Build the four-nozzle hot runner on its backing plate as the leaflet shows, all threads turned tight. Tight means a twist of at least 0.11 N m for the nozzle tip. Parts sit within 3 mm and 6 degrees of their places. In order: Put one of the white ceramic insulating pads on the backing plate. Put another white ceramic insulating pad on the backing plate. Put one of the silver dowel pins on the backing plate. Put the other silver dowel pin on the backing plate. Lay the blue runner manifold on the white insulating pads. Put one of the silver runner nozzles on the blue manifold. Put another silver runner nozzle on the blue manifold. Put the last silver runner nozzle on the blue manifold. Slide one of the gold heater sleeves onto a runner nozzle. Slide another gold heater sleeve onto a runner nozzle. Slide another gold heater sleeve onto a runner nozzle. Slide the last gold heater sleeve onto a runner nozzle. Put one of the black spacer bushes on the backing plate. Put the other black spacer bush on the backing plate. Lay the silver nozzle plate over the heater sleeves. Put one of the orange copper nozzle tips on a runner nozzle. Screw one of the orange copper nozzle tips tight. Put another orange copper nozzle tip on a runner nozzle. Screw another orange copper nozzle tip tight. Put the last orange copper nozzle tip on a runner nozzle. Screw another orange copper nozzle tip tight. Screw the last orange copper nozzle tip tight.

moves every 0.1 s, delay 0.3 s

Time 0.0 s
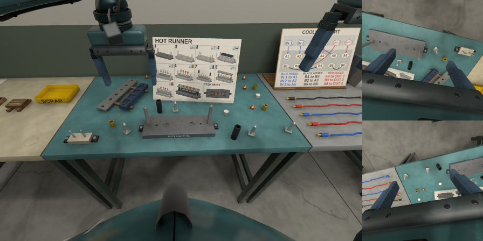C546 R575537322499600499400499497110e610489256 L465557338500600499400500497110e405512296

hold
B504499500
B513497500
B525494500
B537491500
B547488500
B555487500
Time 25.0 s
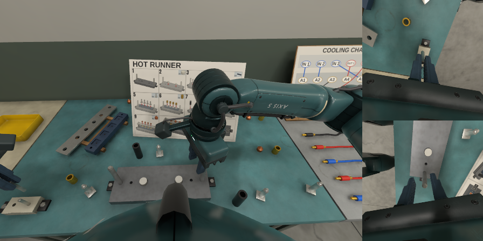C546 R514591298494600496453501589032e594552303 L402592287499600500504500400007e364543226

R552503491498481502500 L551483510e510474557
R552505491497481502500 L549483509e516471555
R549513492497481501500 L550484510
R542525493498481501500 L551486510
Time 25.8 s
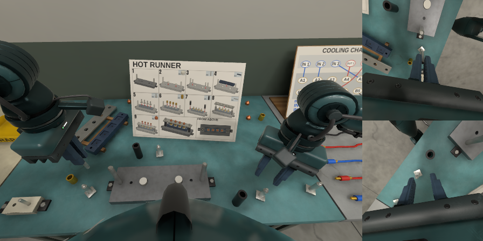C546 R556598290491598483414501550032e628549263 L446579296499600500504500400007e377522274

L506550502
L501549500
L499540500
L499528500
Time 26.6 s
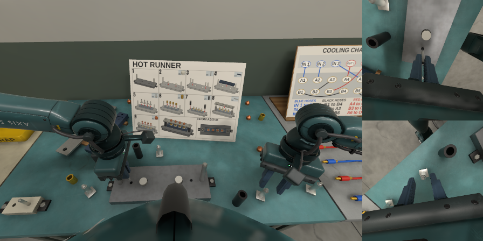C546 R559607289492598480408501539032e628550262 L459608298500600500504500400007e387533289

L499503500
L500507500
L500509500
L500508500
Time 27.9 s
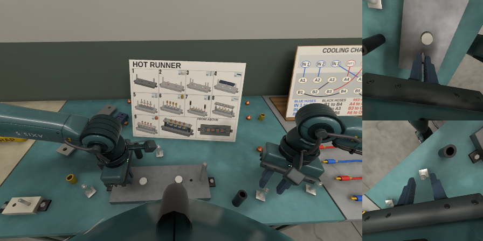C546 R559607289492598480408501539032e628550262 L459615298500600500504500400007e388537290

hold
L500492500e501491500
L500476500
R500501500 L499461499500500500509
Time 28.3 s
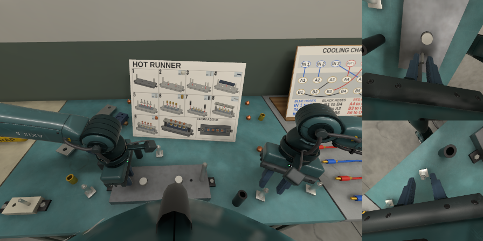C546 R559607289492598480408501539032e628550262 L459615298500600500504500400017e388537290

L497451499
L488452497
L474459494
L461475491
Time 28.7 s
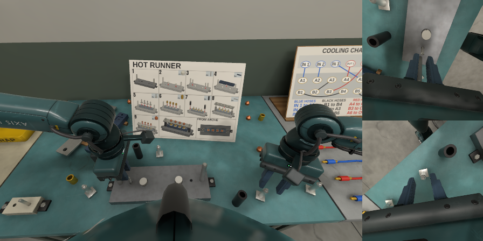C546 R559608289492598480408501539032e628551262 L458600298500600500504500400026e386529286

L452495490
L448509489
L448515489
L449517489
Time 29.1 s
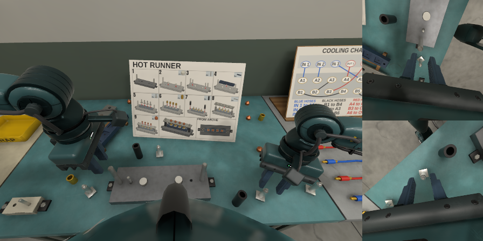C546 R559608289492598480408501539032e628551262 L443589295500600500504500400026e373528268

L449518489
L448517489
L448517489e500518444
L449517489e504517449
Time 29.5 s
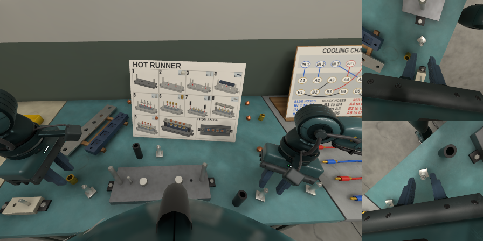C546 R559608289492598480408501539032e628551262 L420596290500600500504500400026e364538241

L450518489e507514457
L456519491e507510467
L467519492
L480513496
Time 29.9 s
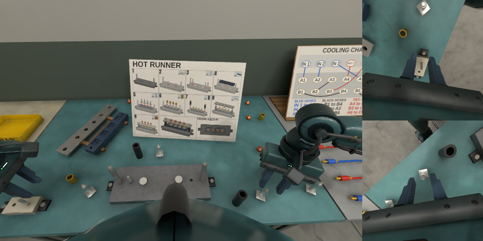C546 R559608289492598480408501539032e628550262 L398603285500600500504500400026e365545218

L492506499
hold
hold
L500500500
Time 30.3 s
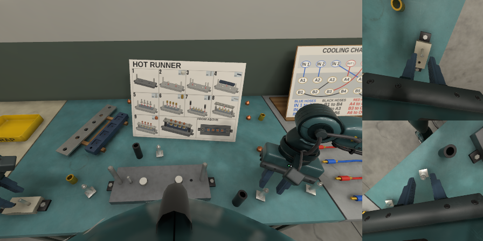C546 R559608289492598480408501539032e628550262 L388609283500600500504500400026e366547212

L500505500499500500500
L500514500
L500517500
L500515500
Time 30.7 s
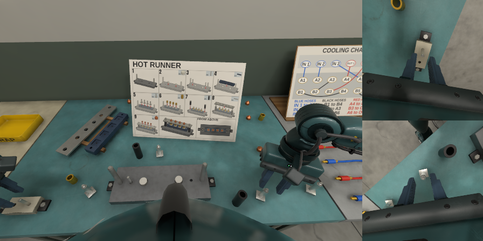C546 R559608289492598480408501539032e628550262 L388610283500600499504499400026e366546212

L500510500
hold
L500501500
L500500500500500500474
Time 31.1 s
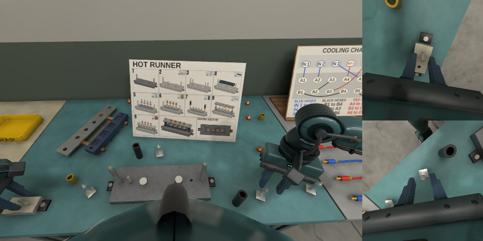C546 R559608289492598480408501539032e628550262 L388616283500600499504499400026e366545214

hold
hold
hold
hold
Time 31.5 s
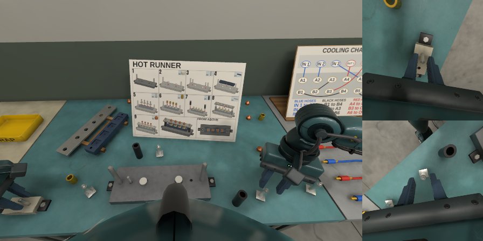C546 R559608289492598480408501539032e628550262 L388617283500600499504499400012e366545214

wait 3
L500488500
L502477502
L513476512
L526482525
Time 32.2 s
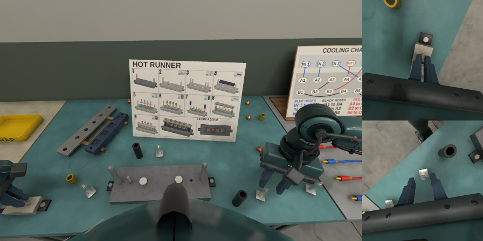C546 R559608289492598480408501539032e628550262 L388616283500600499504499400007e366545213

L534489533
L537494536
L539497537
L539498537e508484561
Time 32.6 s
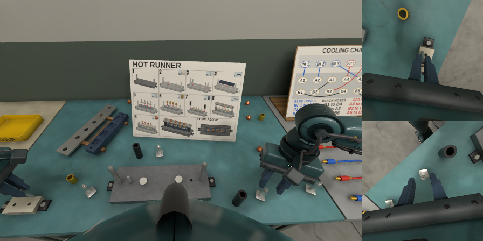C546 R559608289492598480408501539032e628550262 L396607290500600499504499400008e363542227

L541499535e513484560
L544498532501500500500e518485558
L547498523e521488551
L551498515
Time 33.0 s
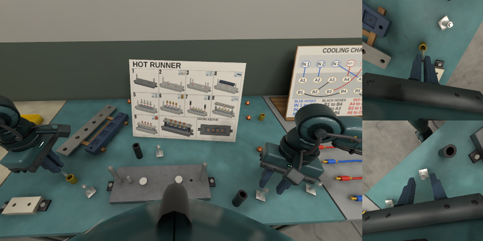C546 R559608289492598480408501539032e628550262 L413606306500600499504499400007e366536254

L552498505
R500499500 L553498497
L553498491
L553499489
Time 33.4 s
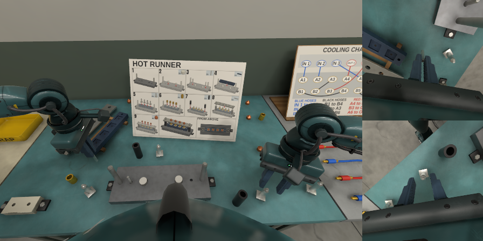C546 R559607289492598480408501539032e628550262 L434604315499600499504499400007e377531275

L552499488e535496534
L553498488e540494533
L553498488
L553499488
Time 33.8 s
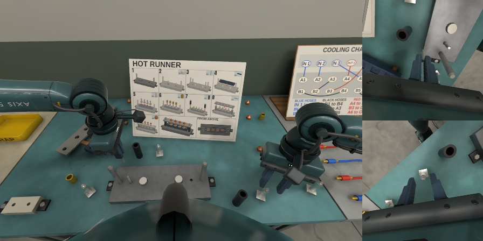C546 R559607289492598480408501539032e628550262 L457604312499600499504499400007e391529291

L553499488
L552499488
L552502488501500500500
L549506489e550504513
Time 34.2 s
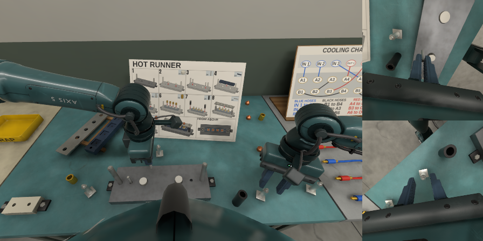C546 R559607289492598480408501539032e628550262 L477604307499600499504499400007e406529301

L537512491e539507508
L523516495e526509504
L510512498
L503504500
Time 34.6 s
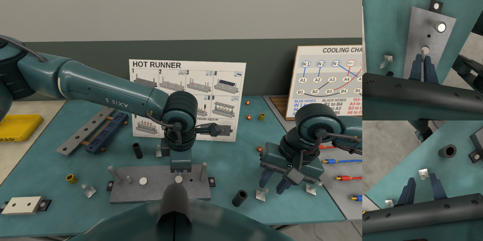C546 R559607289492598480408501539032e628550262 L500605302499600500504500400007e428530309

hold
hold
L499503500
L499505500500500499500
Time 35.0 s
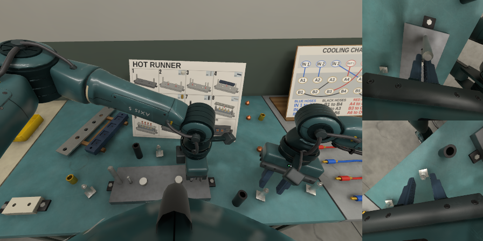C546 R559608289492598480408501539032e628550262 L506609300499600500504500400007e435533310

L499507500
L499509500
L500511500
L500511500
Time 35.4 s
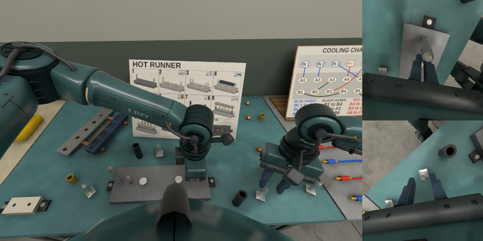C546 R559608289492598480408501539032e628550262 L506611300500600500504500400007e434534310

L500507500
L499507500
hold
hold
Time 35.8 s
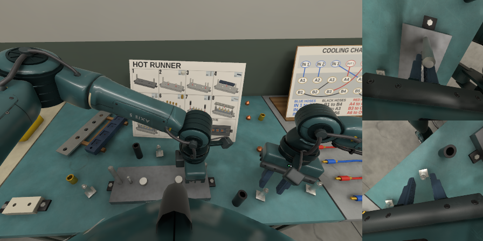C546 R559608289492598480408501539032e628550262 L506614301501600500504500400007e435536310

L500500500500500500500
hold
hold
L500500500
L500500500500500500510
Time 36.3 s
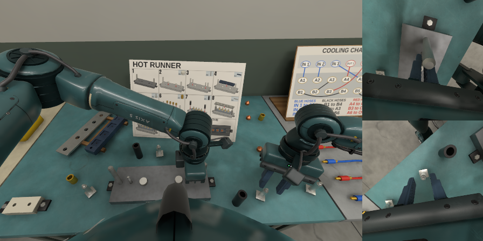C546 R559608289492598480408501539032e628550262 L506614300501600500504500400007e435536310

hold
hold
hold
L500499500
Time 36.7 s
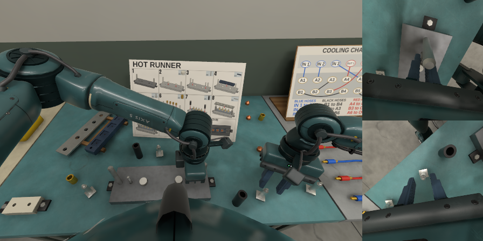C546 R559607289492598480408501539032e628550262 L506614300501600500504500400017e435536310

L497489502500499500500
L493477504500498500540
L480477512500493500540
L465484522500486500540
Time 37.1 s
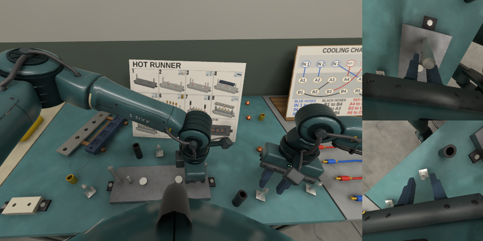C546 R559608289492598480408501539032e628550262 L506613301501600500505500400017e434535310

L456492527500482500534
L454497528500482500500
L454499528499483500500
L455499529499483501500
